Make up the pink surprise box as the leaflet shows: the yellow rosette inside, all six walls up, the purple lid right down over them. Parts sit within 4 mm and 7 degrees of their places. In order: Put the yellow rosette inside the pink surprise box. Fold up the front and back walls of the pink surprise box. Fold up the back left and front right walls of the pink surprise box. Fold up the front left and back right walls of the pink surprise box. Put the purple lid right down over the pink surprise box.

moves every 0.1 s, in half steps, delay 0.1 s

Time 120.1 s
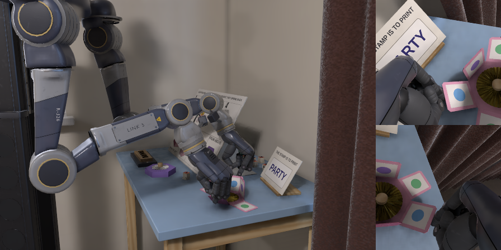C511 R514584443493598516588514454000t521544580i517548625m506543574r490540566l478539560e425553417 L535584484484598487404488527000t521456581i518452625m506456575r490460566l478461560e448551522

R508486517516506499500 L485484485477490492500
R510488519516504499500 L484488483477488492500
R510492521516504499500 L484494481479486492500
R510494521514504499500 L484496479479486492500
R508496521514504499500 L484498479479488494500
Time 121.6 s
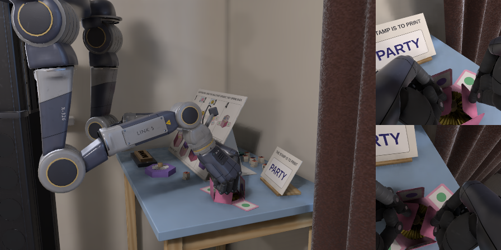C511 R521583456498589545584525453000t521544580i517548625m506543574r490540566l478539560e430553417 L527584469506585448400508502000t521456581i518452625m506456575r490460566l478461560e426553526

L495508494
L497508494
hold
L498502498
R498500500
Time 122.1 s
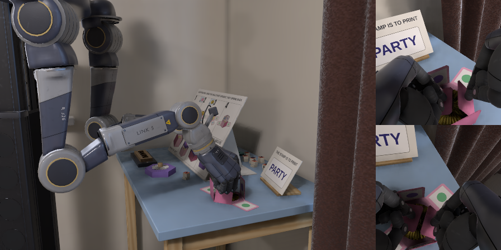C511 R521583457498589545584525453000t521544580i517548625m506543574r490540566l478539560e430553417 L526586468506585448400508502000t521456581i518452625m506456575r490460566l478461560e425553526

Li499500500
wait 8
Li499499500
hold
hold
Li499497501
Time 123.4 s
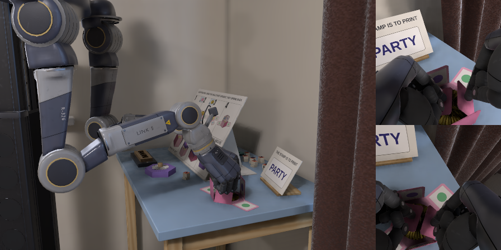C511 R521583457498589545584525453000t521544580i517548625m506543574r490540566l478539560e429553417 L526586468506585448400508502000t521456581i517453624m506456575r490460566l478461560e425553526

hold
hold
hold
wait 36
L498496502
L501490506
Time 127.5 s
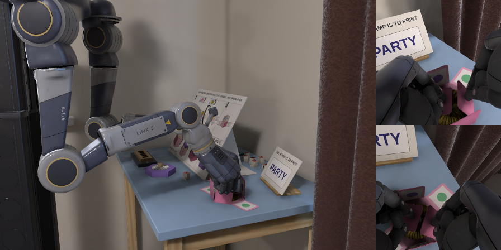C511 R521583457498589545584525453000t521544580i517548625m506543574r490540566l478539560e429553417 L526586468506585448400508502000t521456581i517452625m506456575r490460566l478461560e425553526

L503486510i500499500
R500500502 L503484510i500501500
R501504506 L503486510i500502500
R503506508 L503490510
R503508508
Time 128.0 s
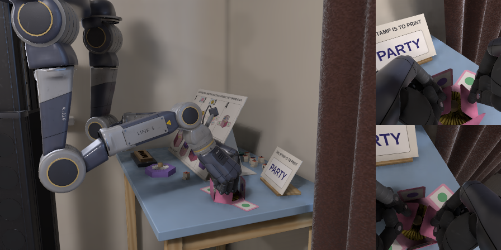C511 R522583457498589545584525453000t521544580i517548625m506543574r490540566l478539560e430553417 L527583470506585448400508502000t521456581i517451625m506456575r490460566l478461560e426553526

R503510508
R503510508
R501510506
R500508504
hold
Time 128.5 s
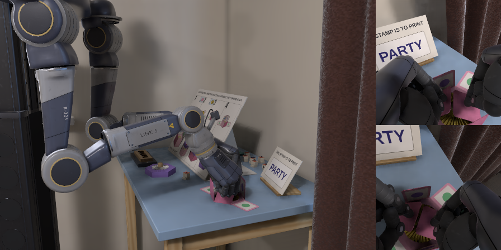C511 R523586459498589545584525453000t521544580i517548625m506543574r490540566l478539560e431553417 L527583471506585448400508502000t521456581i517453624m506456575r490460566l478461560e426553526

hold
R498500500
hold
hold
hold
hold
hold
R498502500
hold
hold
hold
Ri500502501
hold
hold
hold
hold
Ri499503501
hold
hold
hold
hold
Ri499503501
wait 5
Ri499504501
hold
hold
R500500500
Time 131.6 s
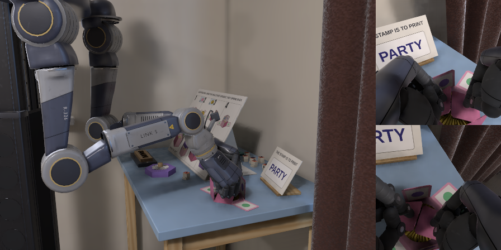C511 R523587459498589545584525453000t521544580i517547624m506543574r490540566l478539560e431553417 L527583471506585448400508502000t521456581i517453624m506456575r490460566l478461560e426553526

hold
Ri499505502
hold
hold
Ri499503501
hold
hold
Ri499504501
Ri499505501
hold
hold
Ri499506502
R498500500
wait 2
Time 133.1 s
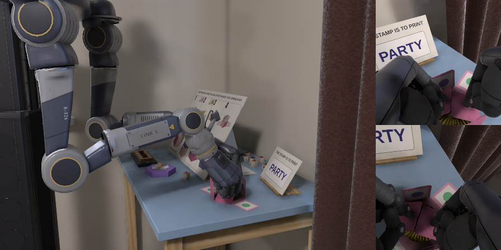C511 R523587459498589545584525453000t521544580i517548625m506543574r490540566l478539560e431553417 L527583471506585448400508502000t521456581i517453624m506456575r490460566l478461560e426553526

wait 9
Ri499504501
hold
hold
Ri499503501
Ri499504501
R498500500i499503501
R496494496 L500498502
R493488493i499502501 L500496502
R493482491i500499500 L500494504
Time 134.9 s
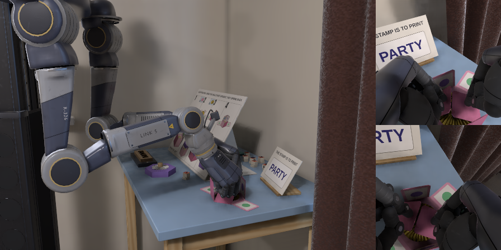C511 R523586459498589545584525452000t521544580i517551626m506543574r490540566l478539560e431553417 L528583471506585448400508502000t521456581i517453624m506456575r490460566l478461560e426553526

R491482487i500497499 L501494508
R488484483 L503494512502502502500
R486486479498500500500 L505492514506506501500
R486486479492498499500i500499500 L507492513510510503500
R488490481486496501500 L507492513514512505500
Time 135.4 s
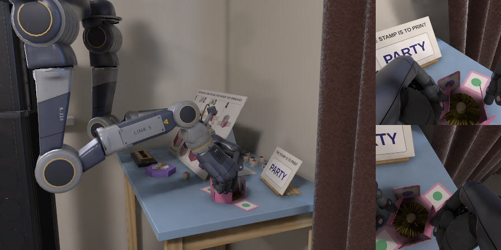C511 R520582454498590543584524452000t521544580i517548625m506543574r490540566l478539560e428553417 L529581474503587451400507506000t521456581i517453624m506456575r490460566l478461560e427553525

R488496483484496501500 L509494515516512505500
R491498485486496501500 L512498517516512505500
R491500485488498501500 L509500515514510505500
R493496487490498501500 L505496514512508503500
R495484490494496501500 L501476508508504501500
